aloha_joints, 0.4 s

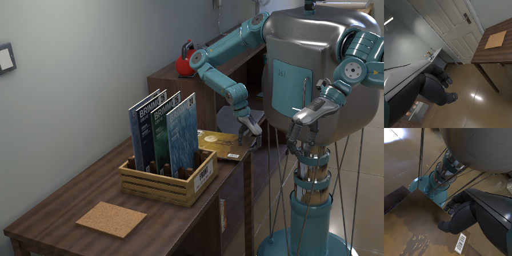R joints 53 47 -95 132 54 -69 -39, 215 -152 41, 20 -28 -94, -53 77 -34, 30, tips 15 24 125, 21 69 126, 4 70 125. L joints 134 95 -123 131 61 -60 44, 436 382 313, 17 0 -99, -99 0 -17, 25, tips 15 -27 124, 22 -67 125, 4 -67 125. Torso joints 349. Base. Camera 1153 1123 842, -44 -80 -41, -86 51 -6
[2.338, 1.651, -2.143, 2.290, 1.060, -1.046, 0.775, 0.26, 0.015, -0.027, 0.124, 0.022, -0.067, 0.125, 0.004, -0.067, 0.125, 0.923, 0.828, -1.666, 2.296, 0.946, -1.212, -0.677, 0.31, 0.015, 0.024, 0.125, 0.021, 0.069, 0.126, 0.004, 0.070, 0.125, 0.349, 0.000, 0.000, 0.000]

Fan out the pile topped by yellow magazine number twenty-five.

[2.338, 1.650, -2.143, 2.290, 1.060, -1.046, 0.776, 0.26, 0.015, -0.028, 0.124, 0.022, -0.067, 0.125, 0.004, -0.067, 0.125, 0.973, 0.971, -1.640, 2.238, 1.083, -1.137, -0.884, 0.31, 0.015, 0.025, 0.125, 0.021, 0.069, 0.126, 0.004, 0.069, 0.125, 0.349, 0.000, 0.000, 0.000]
